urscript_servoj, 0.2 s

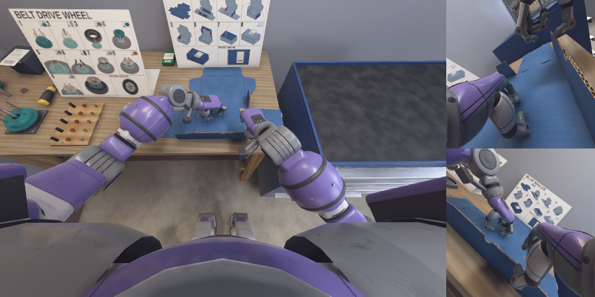R joints 8 26 -33 131 -6 -65 32, 374 -78 71, 28 6 -96, 93 23 28, 20, tips 17 22 108, 17 70 107, 6 43 74, -10 40 66. L joints 41 25 -43 84 63 -53 -39, 471 31 0, 7 -13 -99, -42 90 -15, 12, tips 17 -27 103, 18 -65 108, 6 -44 74, -10 -40 66. Torso joints 523. Base. Head 0 66. Camera 80 -1 536, 41 0 -91, 0 -100 0
servoj([0.1314, 0.4620, -0.5733, 2.2878, -0.1069, -1.1351, 0.5566]) # right
rq_move(201) # right
set_thumb([0.017, 0.022, 0.108]) # right
set_index([0.017, 0.070, 0.107]) # right
set_middle([0.006, 0.043, 0.074]) # right
set_ring([-0.010, 0.040, 0.066]) # right
servoj([0.7108, 0.4315, -0.7457, 1.4576, 1.1076, -0.9229, -0.6874]) # left
rq_move(224) # left
set_thumb([0.017, -0.027, 0.103]) # left
set_index([0.018, -0.065, 0.108]) # left
set_middle([0.006, -0.044, 0.074]) # left
set_ring([-0.010, -0.040, 0.066]) # left
set_torso([0.523])
set_base([0.000, 0.000, 0.0000])
set_head([-0.0012, 1.1487])

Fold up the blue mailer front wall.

servoj([0.1228, 0.6669, -0.5009, 2.3918, 0.1722, -1.1317, 0.4854]) # right
rq_move(194) # right
set_thumb([0.017, 0.021, 0.109]) # right
set_index([0.017, 0.073, 0.107]) # right
servoj([0.6860, 0.4284, -0.7366, 1.4138, 1.1625, -0.8805, -0.7732]) # left
rq_move(215) # left
set_thumb([0.017, -0.024, 0.105]) # left
set_index([0.017, -0.065, 0.108]) # left
set_middle([0.006, -0.044, 0.075]) # left
set_torso([0.522])
set_base([0.000, 0.000, -0.0001])
